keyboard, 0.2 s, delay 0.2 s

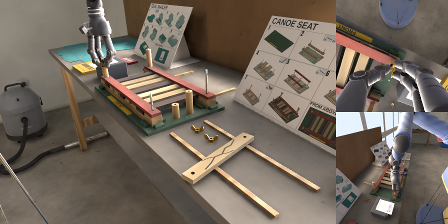R -280 309 1139, -1 100 -1, -78 0 62, 4, tips 0 -14 176, 15 13 177, -15 10 177. Base. Camera 1244, -3 43 90, 100 8 0

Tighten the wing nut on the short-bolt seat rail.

> e21 x4
